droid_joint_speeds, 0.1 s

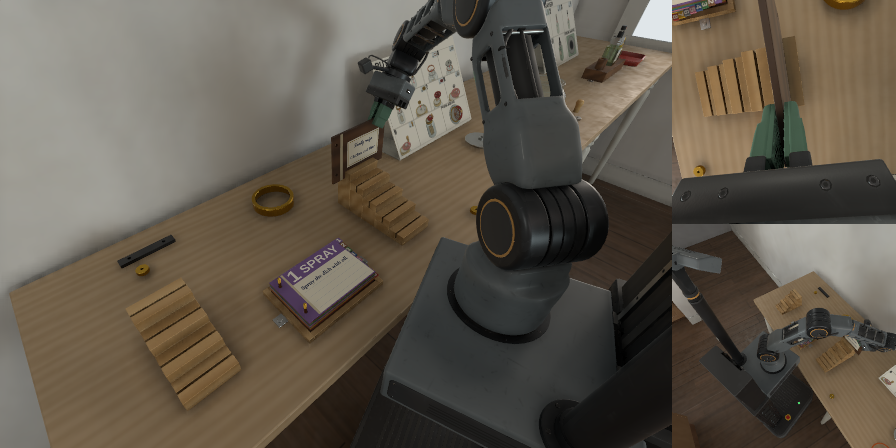R joints 53 40 79 27 81 -133, 418 -335 1061, 18 52 -84, 94 -33 0, 6. Torso joints 575. Base. Camera 134 418 1445, 35 -65 -67, -89 -46 -1

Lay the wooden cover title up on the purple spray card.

[-0.02, -0.15, 0.00, 0.00, 0.12, 0.08, 1.00, 0.000, 0.000, 0.000, 0.00]
